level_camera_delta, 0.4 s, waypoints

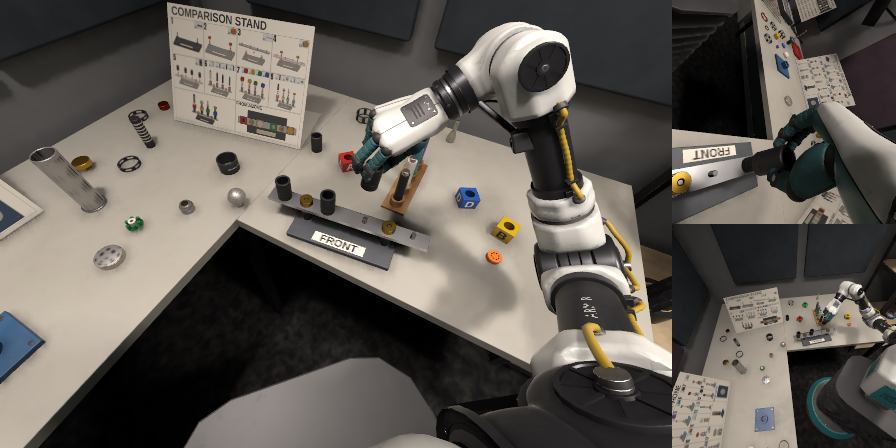R 76 327 348, -31 93 20, -85 -17 -49, 24, tips 15 26 124, 23 64 125, 6 65 125, -10 43 55, -22 41 51. Base. Head -18 48. Camera 542, 3 81 58, 100 -3 0

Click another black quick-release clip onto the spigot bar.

R502576499501501500485t504535485i497480493m500485494r500499500l501500500 B500500500
